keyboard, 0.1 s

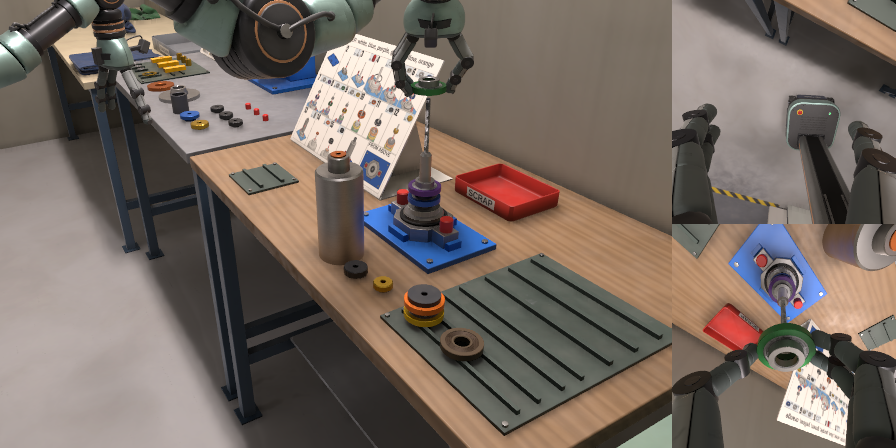R 144 270 961, 2 96 27, -99 -1 14, 49, tips 0 -33 145, 12 34 146, -12 33 146. L -446 370 1195, 0 100 0, 76 0 -64, 126, tips 0 75 145, 12 -74 147, -12 -74 147. Base. Camera 550, -1 48 88, 100 3 0

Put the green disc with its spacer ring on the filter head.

R> f5 x15
